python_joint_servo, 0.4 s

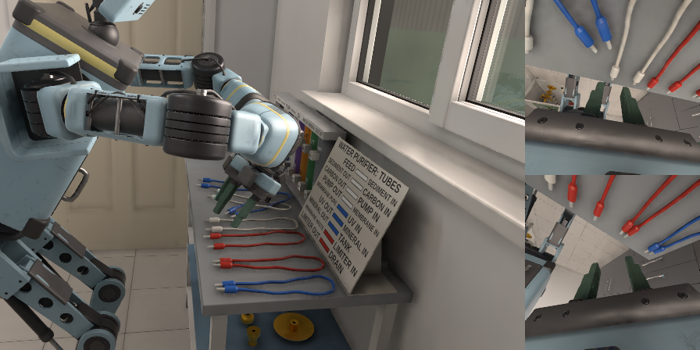R joints 128 47 -109 102 -65 103 5, 405 -279 115, -55 -14 -82, 66 -68 -32, 42. L joints 126 -9 -117 67 -43 79 63, 415 -89 66, -50 -2 -86, 2 -100 1, 28. Torso joints 363. Base. Camera 274 -1107 524, 22 91 -35, 98 -21 8
right.servo_j([2.241, 0.812, -1.908, 1.783, -1.142, 1.794, 0.091])
right.gripper.move(0.042)
left.servo_j([2.201, -0.150, -2.034, 1.166, -0.759, 1.380, 1.100])
left.gripper.move(0.028)
torso.move(0.363)
base.move(0.000, 0.000, 0.000)

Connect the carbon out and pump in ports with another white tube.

right.servo_j([2.231, 0.835, -1.896, 1.751, -1.084, 1.782, 0.161])
left.servo_j([2.191, -0.157, -2.038, 1.163, -0.758, 1.358, 1.126])
